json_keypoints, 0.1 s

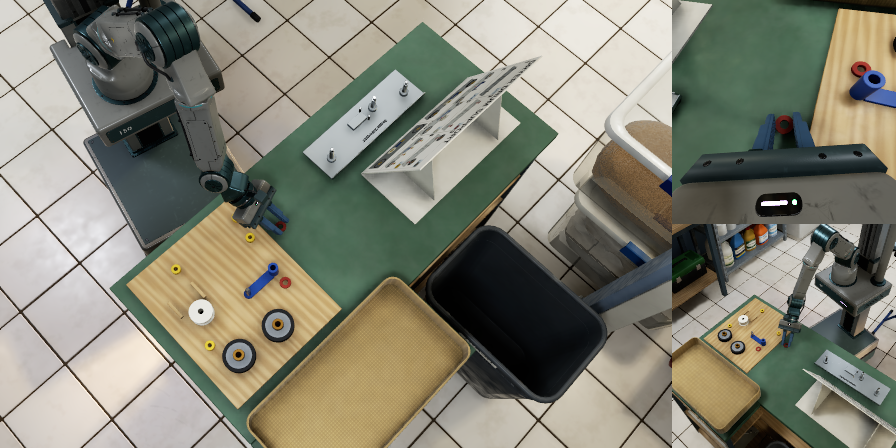R 591 142 16, 56 37 -74, 54 -84 -1, 25. Base. Camera 1082 -72 1486, -27 21 -94, 53 84 4
{"arm": {"points": [523.2, 96.9, 104.6, 578.8, 160.5, 16.4, 603.1, 122.8, 15.9]}, "base": [0.0, 0.0, 0.000]}

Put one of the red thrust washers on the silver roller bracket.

{"arm": {"points": [523.3, 97.0, 121.5, 585.6, 150.1, 33.1, 596.4, 133.3, 32.9]}}
